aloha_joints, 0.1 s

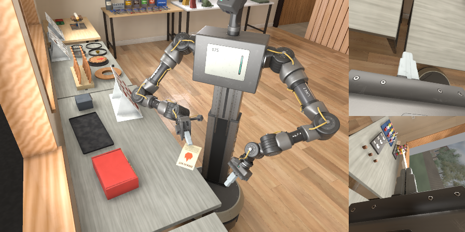R joints 36 30 -73 117 26 -37 -52, 564 -23 376, 82 56 -11, 14 0 99, 0. L joints 58 43 -94 104 -29 -31 83, 522 168 161, 42 -39 -82, -68 -73 0, 0. Torso joints 929. Base. Camera 1392 239 1125, -76 -31 -57, -40 92 3
[1.005, 0.743, -1.636, 1.810, -0.504, -0.537, 1.446, 0.00, 0.625, 0.515, -1.271, 2.037, 0.449, -0.651, -0.905, 0.00, 0.929, 0.000, 0.000, 0.000]

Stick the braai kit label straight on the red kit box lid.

[1.005, 0.744, -1.636, 1.814, -0.503, -0.541, 1.446, 0.01, 0.623, 0.515, -1.271, 2.040, 0.453, -0.652, -0.910, 0.00, 0.929, 0.025, -0.001, -0.117]
